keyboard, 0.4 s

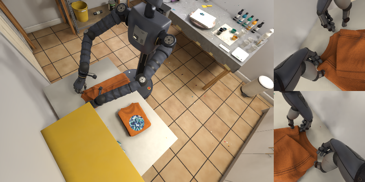R -324 990 477, 0 100 1, -45 1 -89, 24, tips 15 28 124, 21 66 126, 4 66 125, -13 67 122, -28 68 109. L -238 1023 343, 2 100 0, 100 -2 7, 24, tips 15 -28 125, 22 -66 125, 4 -66 125, -12 -67 122, -27 -69 109. Base. Camera 1040, 12 89 45, 99 -13 0

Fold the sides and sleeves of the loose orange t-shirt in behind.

R> a1 f24 s2 e1 L> index -1 0 0
